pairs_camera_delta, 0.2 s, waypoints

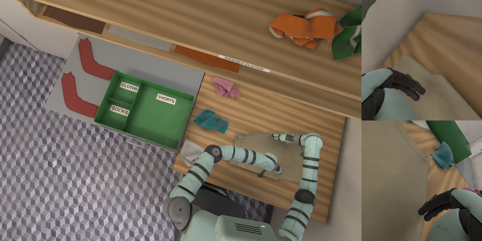R 588 112 1256, 3 12 99, -95 -32 7, 59, tips 13 3 105, 17 75 105, 3 75 105. L 527 286 1220, 0 21 98, -94 -32 7, 59, tips 13 -4 105, 18 -75 105, 3 -76 105. Base. Camera 2073, 0 -21 -98

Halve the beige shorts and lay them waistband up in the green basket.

R: position x=-2 y=+6 z=+13 rotation rx=+0.0 ry=+0.0 rz=+0.0 grip=+1 thumb thumb_x=+0 thumb_y=+0 thumb_z=+0 index index_x=+0 index_y=+0 index_z=+0 middle middle_x=+0 middle_y=+0 middle_z=+0 | L: position x=+0 y=+4 z=+13 grip=+1 thumb thumb_x=+0 thumb_y=+0 thumb_z=+0 index index_x=+0 index_y=+0 index_z=+0 middle middle_x=+0 middle_y=+0 middle_z=+0 | base forward=+0 left=+0 turn_left=+0.0
